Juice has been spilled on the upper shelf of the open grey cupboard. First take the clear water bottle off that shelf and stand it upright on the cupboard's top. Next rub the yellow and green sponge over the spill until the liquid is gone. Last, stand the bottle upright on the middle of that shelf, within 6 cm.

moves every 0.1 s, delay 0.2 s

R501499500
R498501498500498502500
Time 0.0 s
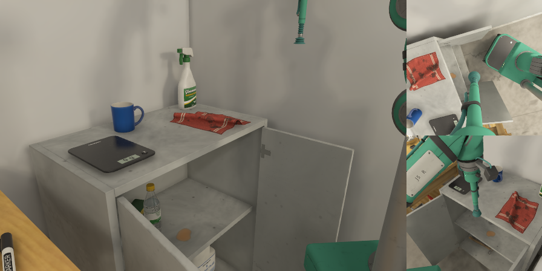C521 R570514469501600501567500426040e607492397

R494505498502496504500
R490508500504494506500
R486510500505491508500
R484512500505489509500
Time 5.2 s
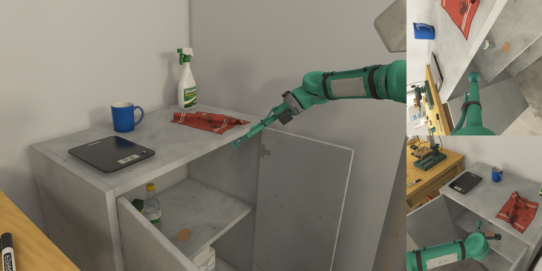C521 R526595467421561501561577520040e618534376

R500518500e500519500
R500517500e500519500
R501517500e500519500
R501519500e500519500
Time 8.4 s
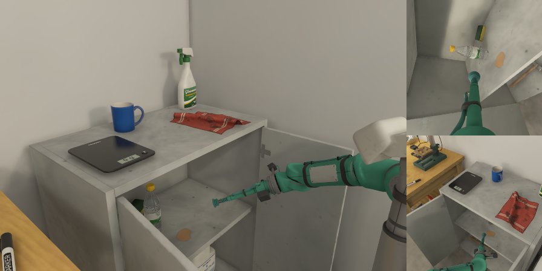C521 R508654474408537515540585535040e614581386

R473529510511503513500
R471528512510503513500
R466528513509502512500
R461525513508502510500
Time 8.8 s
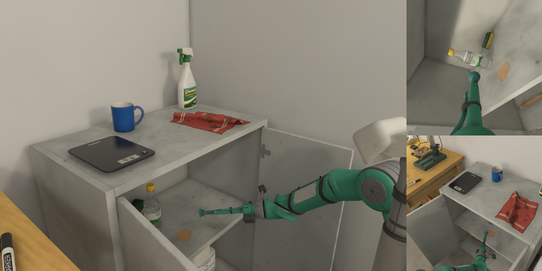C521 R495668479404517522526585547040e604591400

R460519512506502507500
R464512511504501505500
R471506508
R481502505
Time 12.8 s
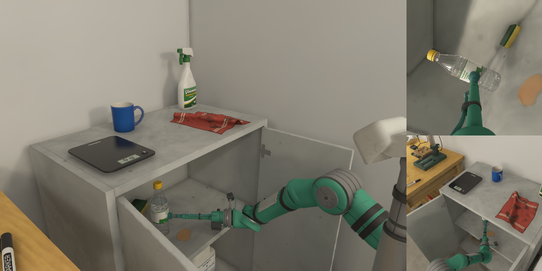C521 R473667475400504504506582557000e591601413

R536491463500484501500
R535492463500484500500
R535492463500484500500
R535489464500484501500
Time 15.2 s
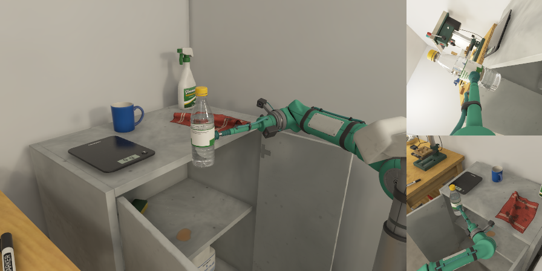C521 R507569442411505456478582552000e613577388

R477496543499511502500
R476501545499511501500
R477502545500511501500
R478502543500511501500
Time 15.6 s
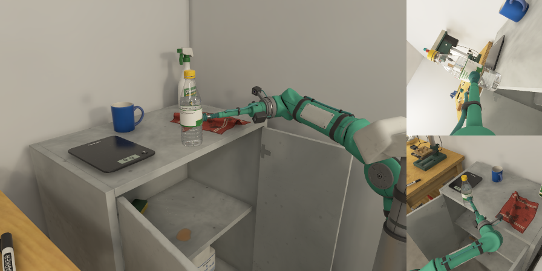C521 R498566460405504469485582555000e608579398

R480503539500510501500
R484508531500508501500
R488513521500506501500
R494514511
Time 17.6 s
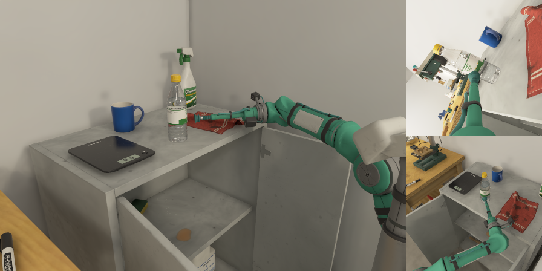C521 R496573474402504483493580560040e609580399

R501502446507493498500
R501504448508493498500
R501513453509492497500
R501526461510492496500
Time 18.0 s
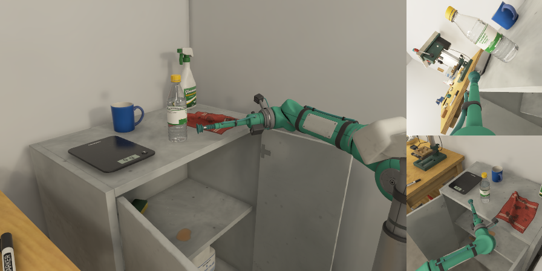C521 R497575451404508474488573567040e614578384

R502538478511493496500
R502547494512494495500
R502551503511495495500
R502552505511495495500
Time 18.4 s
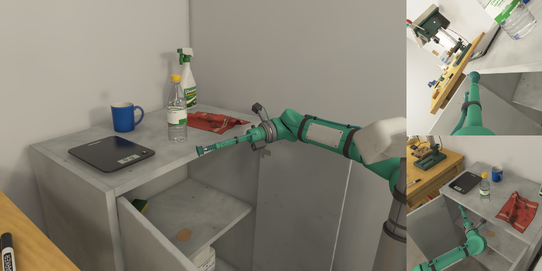C521 R498591440407518467485561577040e615578381

R502552506511495495500
R501552506511495495500
R501552506511496495500
R502551506511496495500
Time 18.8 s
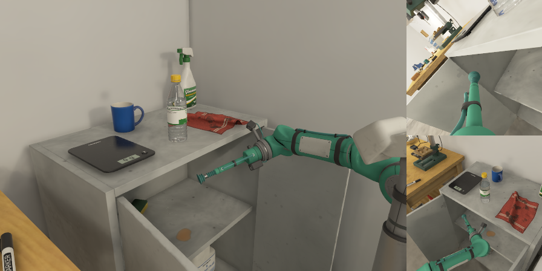C521 R498615442411530464482549585040e612580386

R503551505511496495500
R502551505511496495500
R501551506511496495500
R501551506511496495500
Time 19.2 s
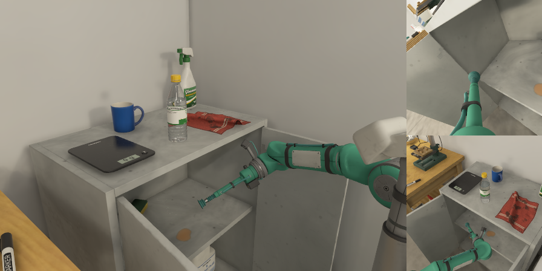C521 R499639445416542465479535591040e609583391

R500550508511497495500
R497549512510499495500
R490544519509502495500
R482536527508505496500e487513515
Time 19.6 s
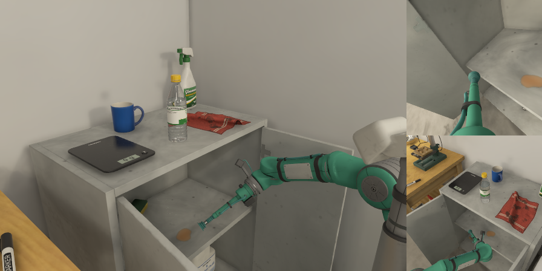C521 R499662449421553468477522595040e605587396

R475525534505508497500
R471515538503511498500
R468507540502513499500
R467503541501514500500
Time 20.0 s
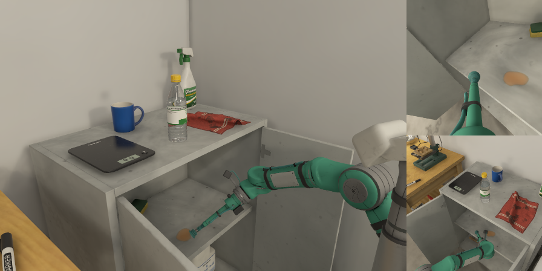C521 R488675463421559481487515598040e598592405

R467501541501514500500
R467501541501514500500
R467501541501514500500
R467502541500514500500
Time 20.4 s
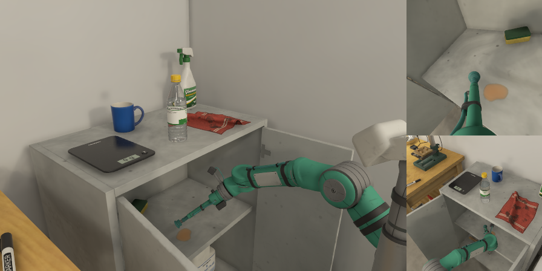C521 R473677481420560496506515599040e589597413

R467501540500514501500
R467501541501514501500
R467500541501514501500
R467501540501514501500
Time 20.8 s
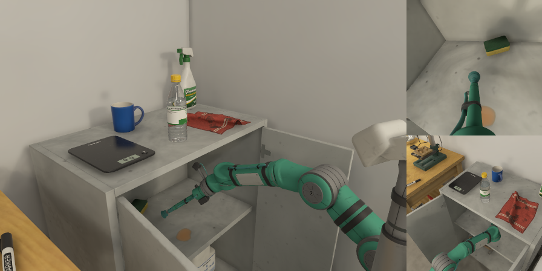C521 R458679500421561512526515596040e578604421

R469500538501513501500
R472500534501512501500
R478499528501510501500
R483498520501508501500
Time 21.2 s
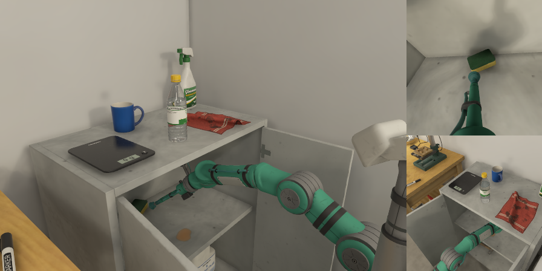C521 R444680516425561526542514589040e567613429

R490497511
R497498504500502501500
hold
hold
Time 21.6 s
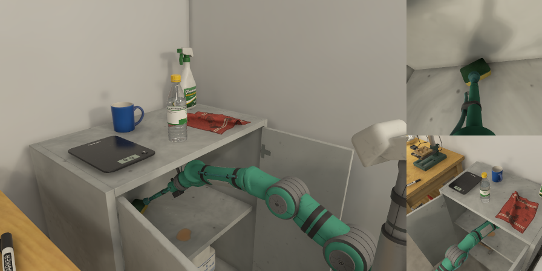C521 R439681522427561531548514586040e562618431

hold
hold
R501498499
R501497499
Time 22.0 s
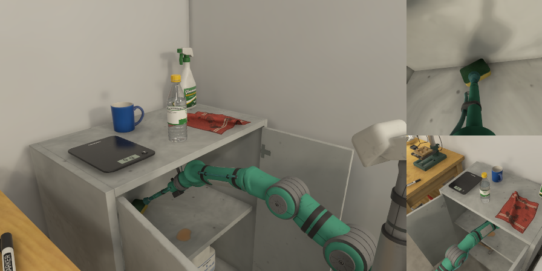C521 R439680522427560531549514586040e562618431

hold
hold
hold
R491499504
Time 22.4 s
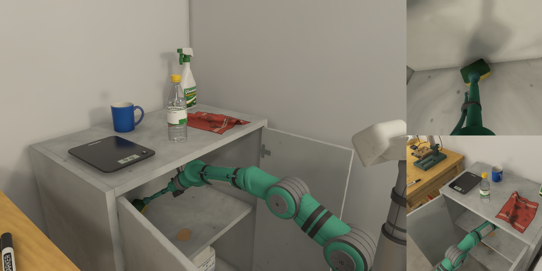C521 R439680522427560531549514586040e562617431

R481500509
R477502510
R477500510
R481503508
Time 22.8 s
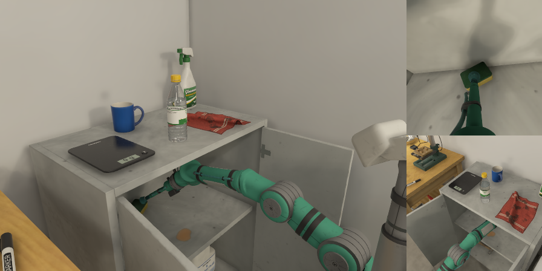C521 R432681525427561531549515586040e557625434

R487507506
R493507503
R498508501
R500507500
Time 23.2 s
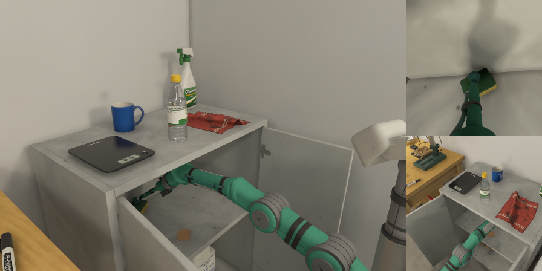C521 R426684528427561531549514586040e552636438

R501507500
R504505497
R509503492500500499500
R514500486500499499500
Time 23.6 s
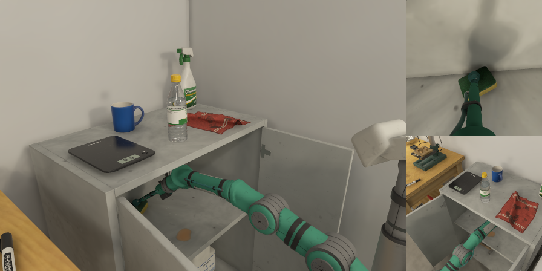C521 R426688527427560531549515586040e552635437

R519500479500498499500
R523499476499498498500
R525499474499498498500
R527500473499498498500
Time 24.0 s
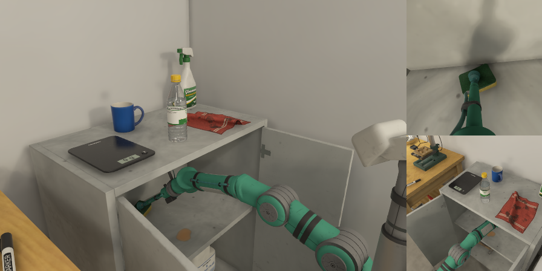C521 R434688519427561530547514587040e559622431

R527500473499498498500
R526499473499498498500
R526499473499498498500
R526499473498498498500
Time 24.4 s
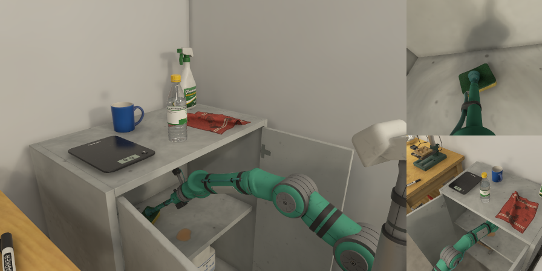C521 R446688508427563528545513588040e568610423

R526500474498498498500
R526500473499498498500
R526499473499498498500
R527499475499498498500
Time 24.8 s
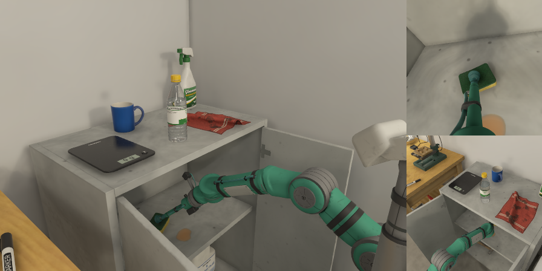C521 R457688496428564526543513589040e577601415

R529500477499498498500
R530500487
R530499505
R529499518499499499500
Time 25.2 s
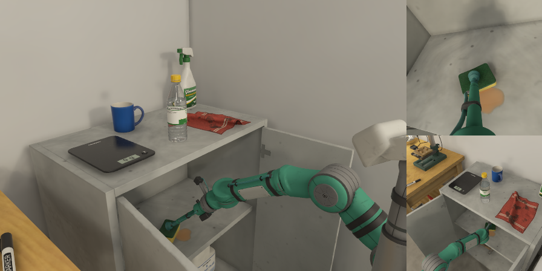C521 R470688487428566524542513590040e586596407

R526500524
R521499523
R515499518
R507499507
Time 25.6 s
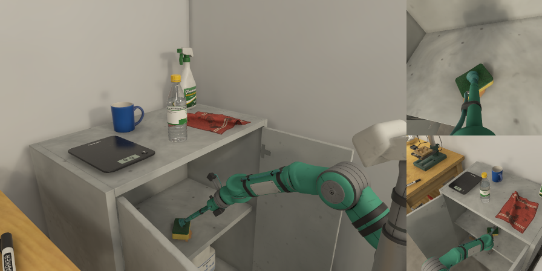C521 R481688496429566522541514590040e590596411

R497499492
R487499477
R480500465
R480500464
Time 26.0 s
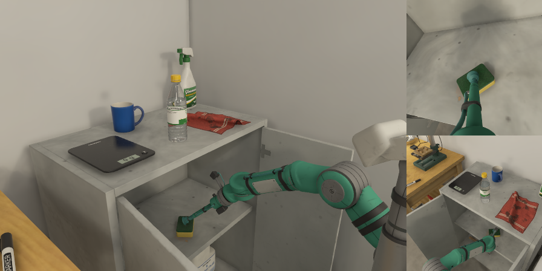C521 R480688493429567522541514590040e590595409

R485499471
R495499485
R508499502
R521500515
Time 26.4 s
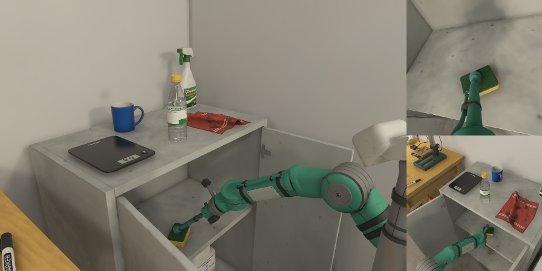C521 R474688481429567523541513590040e589593403

R532500525
R533499526
R526499520
R513499508
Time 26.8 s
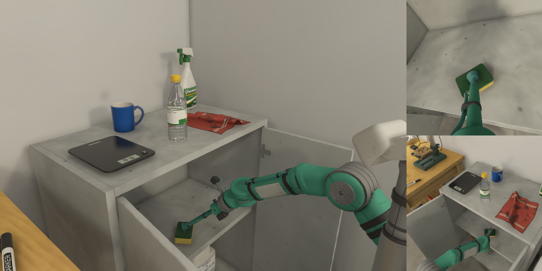C521 R486688490429566522541514590040e594593406

R498499495
R487500484
R480500476
R475499475
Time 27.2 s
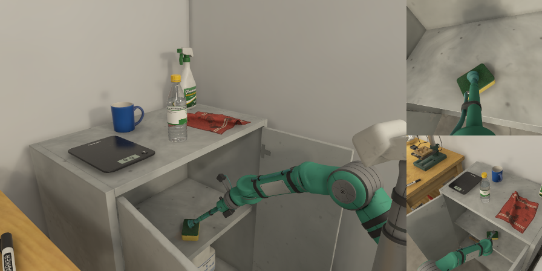C521 R486688489429567522541514590040e594593405

R473499478
R472500490
R472500509
R473499522500500501500
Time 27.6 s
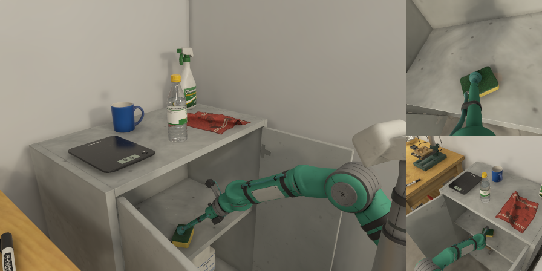C521 R475688481429567523541513590040e590593403

R474499525
R477499523501501502500
R482499519
R489498512
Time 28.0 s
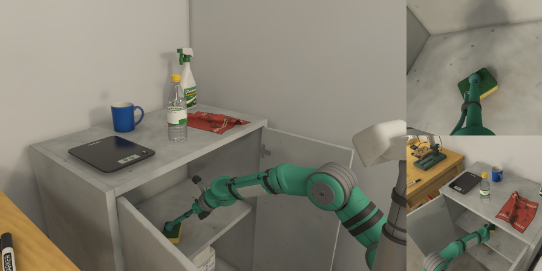C521 R463688490429566523542513590040e580598412

R496498505
hold
R500499501
hold
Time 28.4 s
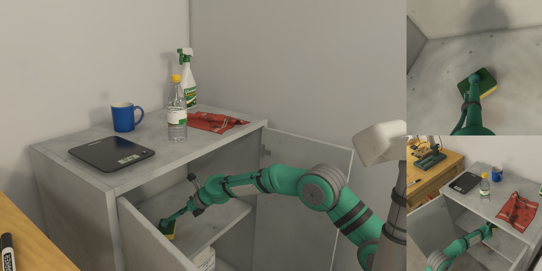C521 R460688493428566523542513590040e578599414

R496499504500501501500
R490499511
R483499518501501501500
R477500524501502501500
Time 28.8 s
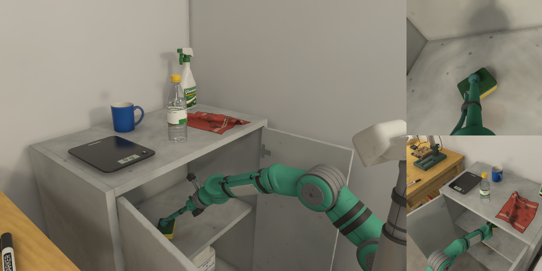C521 R458688496428565524543514589040e577601415

R473499527501502502500
R473499528501502502500
R473499528501503502500
R472499528501502503500
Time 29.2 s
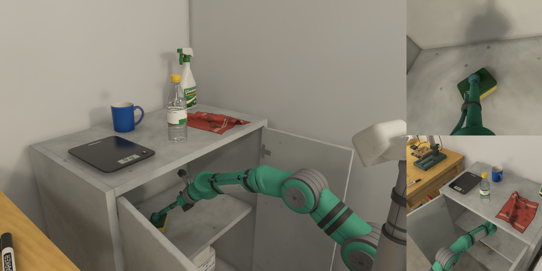C521 R447688507428564526545514588040e568609423

R472499528501502503500
R474499528
R476498524502502502500
R480499521502502503500
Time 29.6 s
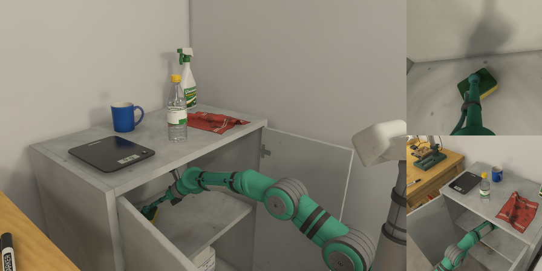C521 R435688519428563529547514587040e559622432

R485499515
R493499508501501501500
hold
hold
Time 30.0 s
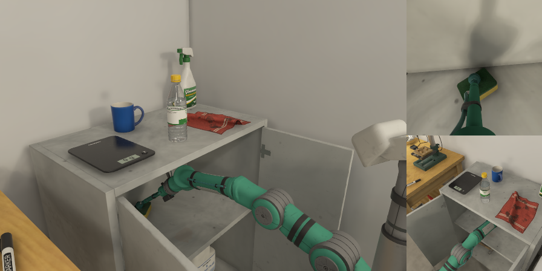C521 R428688525427561531548514586040e554631436

hold
R503488499
R508478498500500501500
R517480494
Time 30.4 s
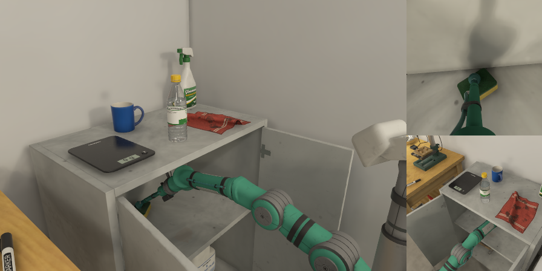C521 R429686525427561531548514586040e554630436

R525489489
R529492486500498500500e521465487
R530493479500495500500e522464487
R530494471500492500500e524467485
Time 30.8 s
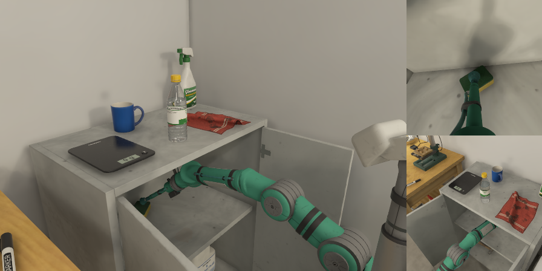C521 R438681521426560531547514587040e562616431

R531495465499490500500e526472485
R532495461499488500500e525474485
R532494460500487500500
R533494459500486500500
